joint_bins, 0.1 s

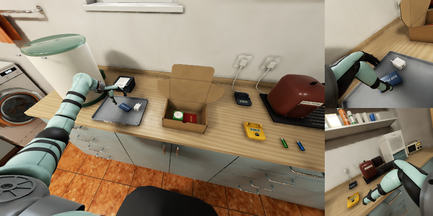R joints -48 32 49 122 126 -32 20, 247 -529 207, 81 51 -30, 57 -80 18, 81, tips 13 -10 103, 18 89 104, 3 90 105. L joints 35 46 2 66 103 -91 6, 556 387 90, -9 -37 -93, -94 34 -4, 67, tips 13 0 104, 17 -79 105, 3 -79 105. Torso joints 300. Base. Head 13 43. Camera 107 18 569, 66 16 -74, 22 -97 -2

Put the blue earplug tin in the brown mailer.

128 128 128 128 128 128 128 255 128 128 128 128 128 128 128 128 128 126 124 128 124 124 133 122 205 128 126 128 128 130 128 128 128 128 128 128 128 128 128 128
